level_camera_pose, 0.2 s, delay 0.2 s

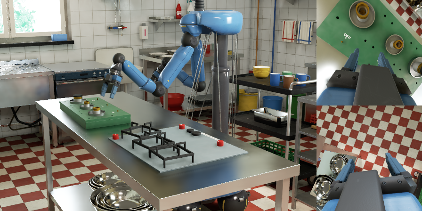R -50 615 3376, -48 82 30, 54 0 84, 94. L -303 518 2511, -30 89 -33, -82 -7 56, 59. Base. Camera 650, 0 23 97, 100 1 0
R488654999452582530554500584094 L424630878470589467418493556059 B500500500

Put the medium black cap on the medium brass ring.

L444630861474588461409491541059
